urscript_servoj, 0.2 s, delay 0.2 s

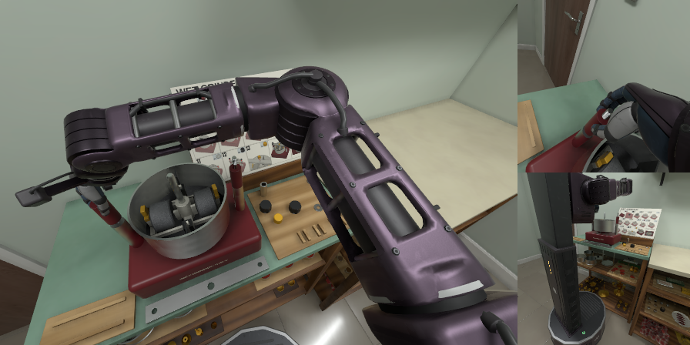R joints 105 -5 -92 95 76 -56 68, 388 258 1077, -14 16 -98, 71 71 2, 20, tips 13 23 104, 20 54 105, 5 56 105, -9 36 47, -19 35 43. Torso joints 672. Base. Head -8 46. Camera 131 -12 1394, 69 -10 -72, -14 -99 0
servoj([1.8352, -0.0812, -1.6108, 1.6645, 1.3246, -0.9776, 1.1871])
rq_move(193)
set_thumb([0.013, 0.023, 0.104])
set_index([0.020, 0.054, 0.105])
set_middle([0.005, 0.056, 0.105])
set_ring([-0.009, 0.036, 0.047])
set_little([-0.019, 0.035, 0.043])
set_torso([0.672])
set_base([0.000, 0.000, 0.0000])
set_head([-0.1380, 0.8025])

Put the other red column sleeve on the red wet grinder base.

servoj([1.8185, -0.0823, -1.6247, 1.6742, 1.2932, -0.9715, 1.2040])
rq_move(240)
set_thumb([0.013, 0.035, 0.101])
set_index([0.020, 0.049, 0.103])
set_middle([0.005, 0.049, 0.102])
set_ring([-0.009, 0.036, 0.046])
set_little([-0.018, 0.035, 0.043])
set_base([0.000, 0.000, -0.0001])
